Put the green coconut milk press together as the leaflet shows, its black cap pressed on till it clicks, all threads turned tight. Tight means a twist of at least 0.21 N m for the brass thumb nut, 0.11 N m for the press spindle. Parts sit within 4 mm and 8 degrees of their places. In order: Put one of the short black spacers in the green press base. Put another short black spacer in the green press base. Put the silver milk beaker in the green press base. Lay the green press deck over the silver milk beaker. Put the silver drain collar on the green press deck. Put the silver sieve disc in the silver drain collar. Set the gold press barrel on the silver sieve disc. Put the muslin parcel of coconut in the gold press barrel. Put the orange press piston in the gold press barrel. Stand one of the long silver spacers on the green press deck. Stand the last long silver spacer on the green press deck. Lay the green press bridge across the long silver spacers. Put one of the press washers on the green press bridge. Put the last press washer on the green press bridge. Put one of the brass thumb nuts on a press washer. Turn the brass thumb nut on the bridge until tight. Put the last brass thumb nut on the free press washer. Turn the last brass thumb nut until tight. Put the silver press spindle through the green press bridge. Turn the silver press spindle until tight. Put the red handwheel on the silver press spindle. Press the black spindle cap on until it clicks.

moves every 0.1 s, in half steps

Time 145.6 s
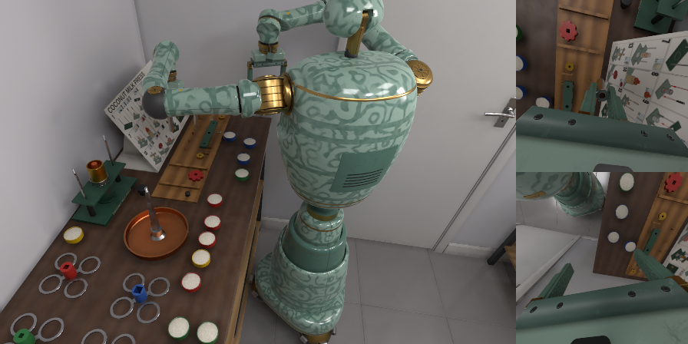C542 R513648532500600500403500474110e583586550 L423675518496598479402500520019e434625456

L444464409
L444464409
L444464409
L444464409
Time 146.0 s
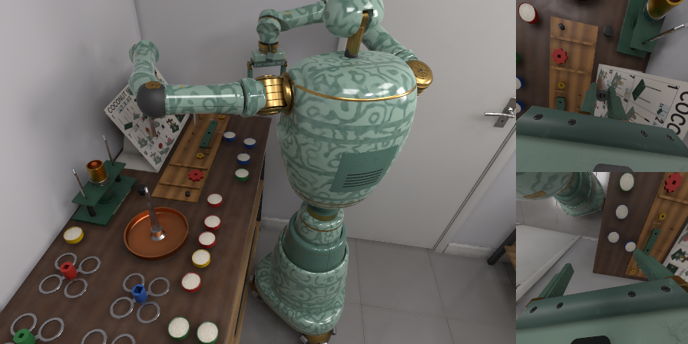C542 R513648532500600500403500474110e583586550 L410667499496598479402500520019e437613440

L444466409
L445466407
L445466407
L444466409
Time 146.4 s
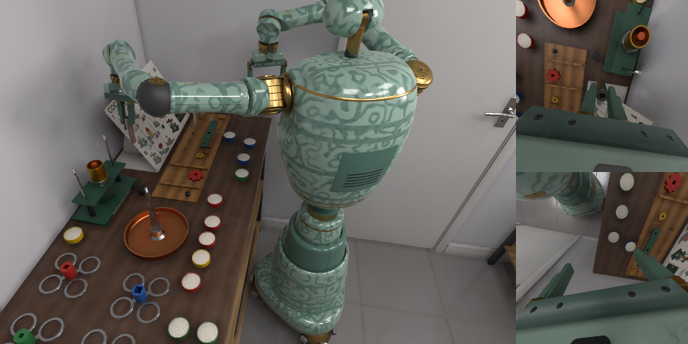C542 R513648532500600500403500474110e583586550 L397659477496598479402501520019e442605430

L444466409
L444468409
L444468409
L444466409e502510494
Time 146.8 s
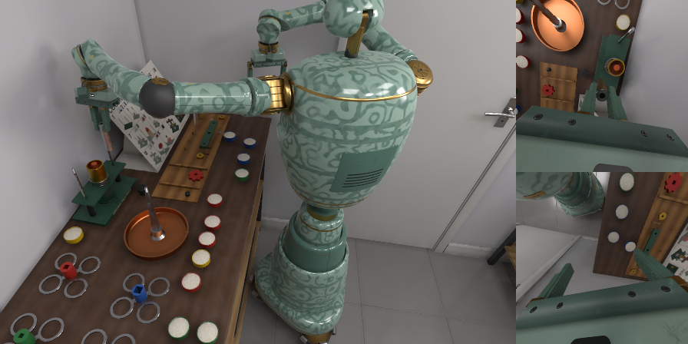C542 R513648532500600500403500474110e583586550 L385652457497598480402501520019e445604425

L444466412
L450470421
L458476433
L469482451
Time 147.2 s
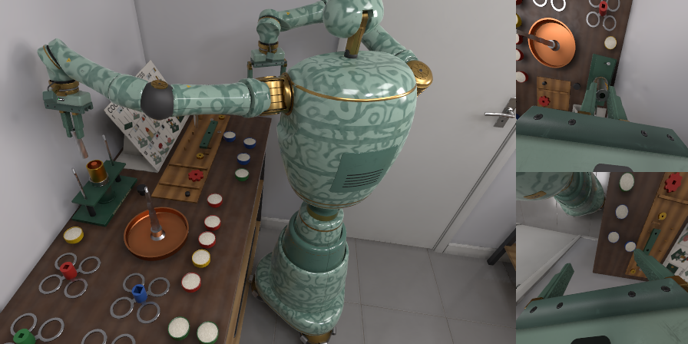C542 R513648532500600500403500474110e583586550 L374646440497598480402501520019e443606427

L480488470
L491492485
hold
hold
